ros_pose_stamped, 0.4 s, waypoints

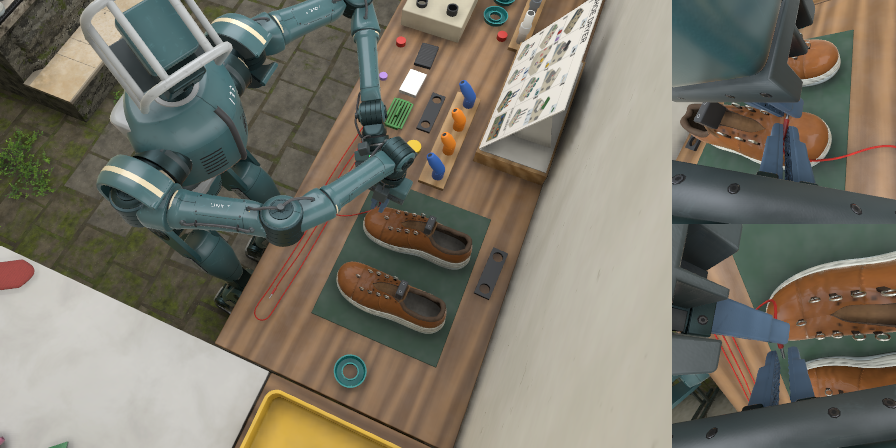R 473 84 135, -10 -17 -98, 99 -3 -10, 11. L 469 117 127, 44 -66 -61, -84 -8 -53, 5. Base. Camera 676 -530 1392, -20 38 -90, 90 43 -2
right_pose: {position: {x: 0.4732, y: 0.0837, z: 0.1353}, orientation: {x: 0.710, y: 0.697, z: -0.095, w: 0.024}}
right_gripper: {position: 0.0113}
left_pose: {position: {x: 0.4689, y: 0.1168, z: 0.1267}, orientation: {x: 0.587, y: -0.678, z: 0.439, w: 0.053}}
left_gripper: {position: 0.0047}
base: {forward: 0.0000, left: 0.0000, turn_left: 0.000}

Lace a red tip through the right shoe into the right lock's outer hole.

right_pose: {position: {x: 0.4740, y: 0.0819, z: 0.1428}, orientation: {x: 0.710, y: 0.697, z: -0.095, w: 0.024}}
right_gripper: {position: 0.0089}
left_pose: {position: {x: 0.4690, y: 0.1168, z: 0.1268}, orientation: {x: 0.587, y: -0.678, z: 0.439, w: 0.053}}
left_gripper: {position: 0.0000}
base: {forward: -0.0002, left: 0.0001, turn_left: 0.000}
